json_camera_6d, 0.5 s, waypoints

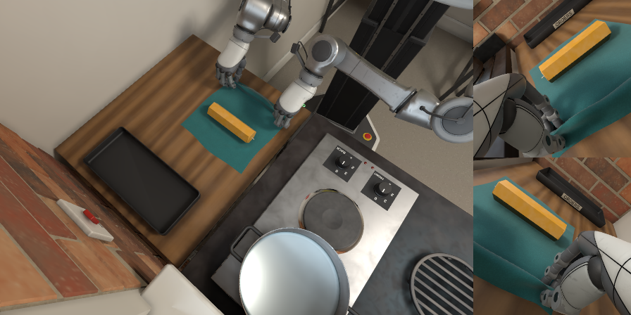R -12 -248 910, 0 39 92, -67 69 -29, 4, tips 16 36 134, 25 57 135, 7 57 135, -11 57 132. L 142 -125 859, 0 39 92, 67 -68 29, 11, tips 16 -32 135, 25 -58 136, 6 -61 135, -11 -58 131. Base. Camera 1620, 0 -39 -92
{"right": {"position": [-0.012, -0.248, 0.910], "rotation": [0.745, 0.615, -0.256, -0.667, 0.687, -0.288], "gripper": 0.004, "thumb": [0.016, 0.036, 0.134], "index": [0.025, 0.057, 0.135], "middle": [0.007, 0.057, 0.135], "ring": [-0.011, 0.057, 0.132]}, "left": {"position": [0.142, -0.125, 0.859], "rotation": [-0.742, -0.619, 0.257, 0.670, -0.684, 0.288], "gripper": 0.011, "thumb": [0.016, -0.032, 0.135], "index": [0.025, -0.058, 0.136], "middle": [0.006, -0.061, 0.135], "ring": [-0.011, -0.058, 0.131]}, "base": [0.000, 0.000, 0.000]}

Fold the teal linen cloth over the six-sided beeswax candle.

{"right": {"position": [-0.015, -0.247, 0.903], "rotation": [0.745, 0.615, -0.257, -0.667, 0.687, -0.289], "gripper": 0.000, "thumb": [0.017, 0.049, 0.132], "index": [0.023, 0.048, 0.133], "middle": [0.007, 0.051, 0.134], "ring": [-0.011, 0.051, 0.132]}, "left": {"position": [0.139, -0.124, 0.853], "rotation": [-0.742, -0.618, 0.259, 0.670, -0.682, 0.292], "gripper": 0.000, "thumb": [0.018, -0.044, 0.134], "index": [0.025, -0.051, 0.135], "middle": [0.006, -0.053, 0.136], "ring": [-0.011, -0.051, 0.132]}, "base": [0.000, 0.000, 0.000]}
